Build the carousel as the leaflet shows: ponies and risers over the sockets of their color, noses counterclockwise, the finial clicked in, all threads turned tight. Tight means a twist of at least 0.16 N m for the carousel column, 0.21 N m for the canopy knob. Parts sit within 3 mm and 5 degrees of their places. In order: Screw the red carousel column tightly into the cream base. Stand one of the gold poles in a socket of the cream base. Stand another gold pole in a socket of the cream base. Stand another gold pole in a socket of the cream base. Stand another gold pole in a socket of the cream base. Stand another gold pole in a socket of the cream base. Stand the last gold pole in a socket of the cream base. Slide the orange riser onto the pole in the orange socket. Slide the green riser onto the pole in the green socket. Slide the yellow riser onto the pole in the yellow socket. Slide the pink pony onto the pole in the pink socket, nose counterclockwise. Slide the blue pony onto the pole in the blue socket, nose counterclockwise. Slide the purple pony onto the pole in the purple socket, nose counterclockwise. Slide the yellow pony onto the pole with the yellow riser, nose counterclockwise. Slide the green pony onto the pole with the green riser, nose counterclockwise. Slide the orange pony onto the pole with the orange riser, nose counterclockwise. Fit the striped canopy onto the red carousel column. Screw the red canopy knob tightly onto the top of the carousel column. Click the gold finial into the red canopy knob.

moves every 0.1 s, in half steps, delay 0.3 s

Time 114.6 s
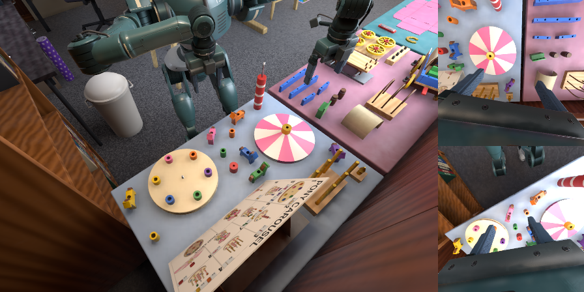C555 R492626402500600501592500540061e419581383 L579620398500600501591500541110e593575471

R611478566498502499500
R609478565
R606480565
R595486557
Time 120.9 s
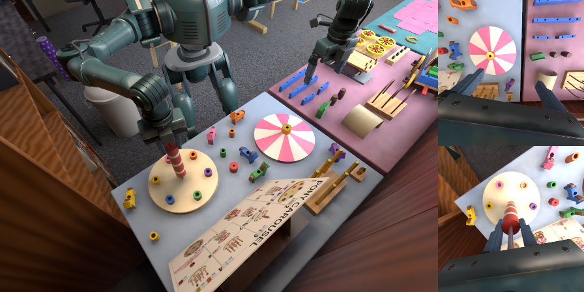C555 R461634341500600501592500539035e401589385 L579620398500600501591500541110e593575471

R502506497
R503512492
R503514492
R502512497
R502510501
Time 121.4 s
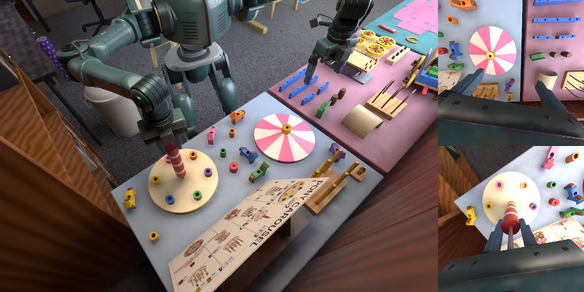C555 R462635341500600501592500539035e401590384 L579620398500600501591500541110e593575471

R500508500
R500508500
R500510500
hold
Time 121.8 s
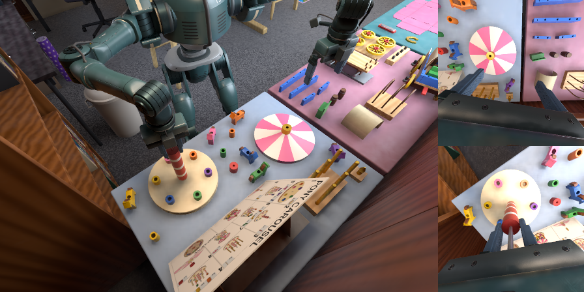C555 R462637340500600501592500539035e402591384 L579620398500600501591500541110e593575471

hold
hold
hold
R499498502500546500500e500494500
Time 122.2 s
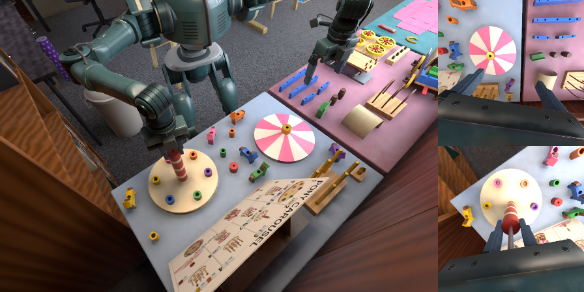C555 R462639340500600501592500539035e401591384 L579620398500600501591500541110e593575471

R499498502500592500500
R499498502500614500500
R499498502500616500500
R499498502500616500500e499492502
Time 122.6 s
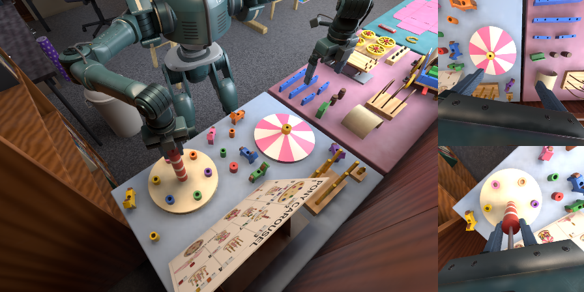C555 R462639340500600501600500509035e401591384 L579620398500600501591500541110e593575471

R499498502500616500500
R500498503500616500500
R500498503502616501500
R500498503502616501500
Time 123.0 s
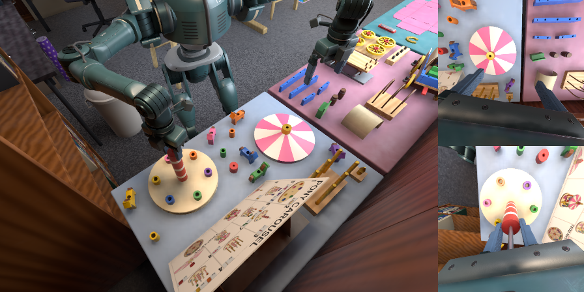C555 R462639340500600501574501433035e401590384 L579620398500600501591500541110e593575471

R500498503502616501500
R502498501502616501500e502490501
R502498501502616501500
R502498501502616501500
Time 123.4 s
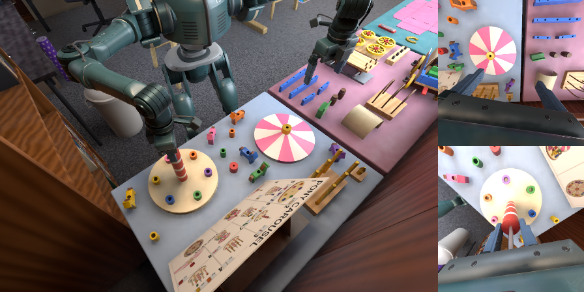C555 R462639340500600501510501401035e401590385 L579620398500600501591500541110e593575471

R502498501502616501500
R503498500500616500500
R503498500500616500500
R503498500500616500500e502492501
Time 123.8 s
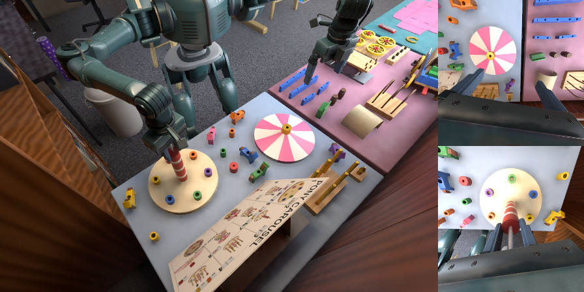C555 R462639341500600501426500433035e401588385 L579620398500600501591500541110e593575471

R501498498500616500500
R501498498500616500500
R501498498500616500500
R501498498500616500500
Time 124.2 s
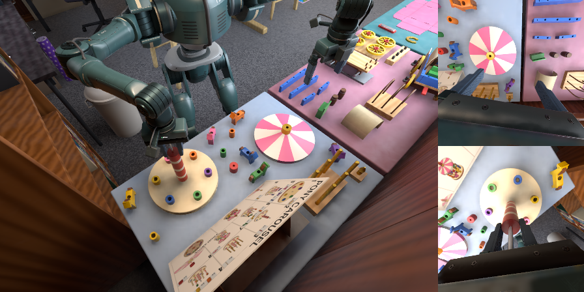C555 R462639341500600501400500510035e401587385 L579620398500600501591500541110e593575471

R501498498500616500500e502492501
R500498497500616500500
R500498497500616500500
R500498497500616500500
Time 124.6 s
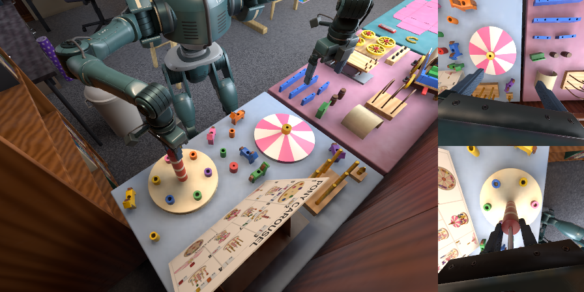C555 R462639340500600501432499573035e401587385 L579620398500600501591500541110e593575471

R500498497500610500500e504486501
R498498499500570500500
R500498500500528500500
hold
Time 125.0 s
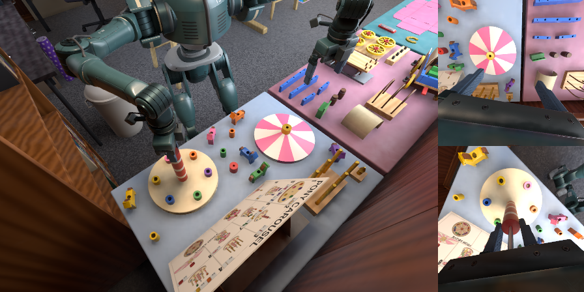C555 R462639340500600501517499598035e401585385 L579620398500600501591500541110e593575471

hold
R500500500500500500514
hold
hold
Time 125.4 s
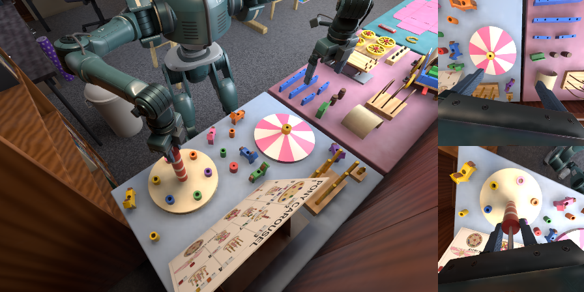C555 R462639340500600501529499596035e401584385 L579620398500600501591500541110e593575471

hold
R499500502502490501500
R499498502500450500500
R500498500500406500500
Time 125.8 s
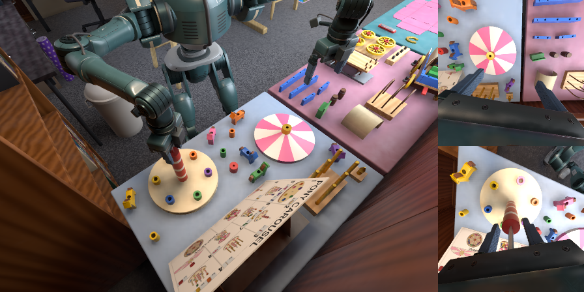C555 R462639340500600500530500596049e401584385 L579620398500600501591500541110e593575471

R500498500500382500500
R500500500500378500500
R500500500500378500500
R500500500500376500500
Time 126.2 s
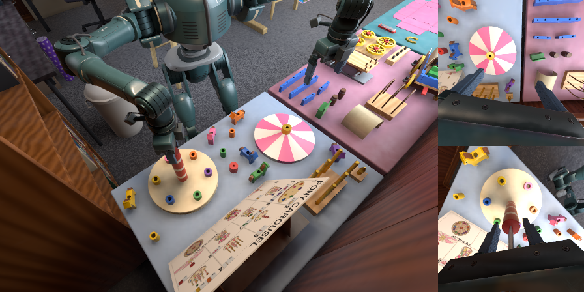C555 R462639340500600501474499597049e401586385 L579620398500600501591500541110e593575471

R500500500500376500500
R498500499500376500500e500500500
R498500499500376500500
R500498500501376498500
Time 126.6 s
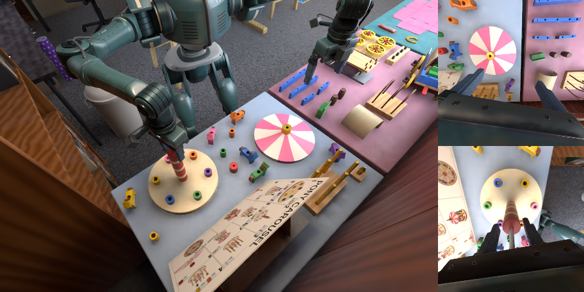C555 R462639340500600501409499541049e402587385 L579620398500600501591500541110e593575471

R500500500501378498500
R500500500500378500500
R500502500498376499500
R500500500498376499500e497502500
